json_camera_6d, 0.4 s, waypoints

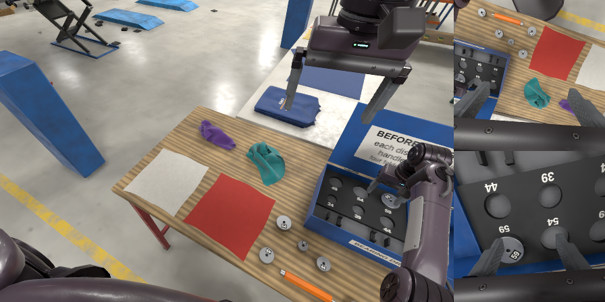R 524 149 695, 3 63 77, -82 -43 38, 73. L 163 -70 336, 0 66 75, -96 -22 19, 110. Base. Head 17 49. Camera 758, 0 -66 -75
{"right": {"position": [0.524, 0.149, 0.695], "rotation": [-0.570, 0.646, -0.508, -0.821, -0.427, 0.378], "gripper": 0.073}, "left": {"position": [0.163, -0.070, 0.336], "rotation": [-0.296, 0.719, -0.629, -0.955, -0.222, 0.195], "gripper": 0.110}, "base": [0.000, 0.000, 0.000], "head": [0.300, 0.851]}

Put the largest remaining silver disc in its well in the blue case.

{"right": {"position": [0.372, 0.164, 0.676], "rotation": [-0.815, 0.460, -0.354, -0.579, -0.614, 0.536], "gripper": 0.073}, "left": {"position": [0.163, -0.070, 0.336], "rotation": [-0.295, 0.720, -0.628, -0.955, -0.221, 0.196], "gripper": 0.110}, "base": [0.000, 0.000, 0.000], "head": [0.300, 0.850]}
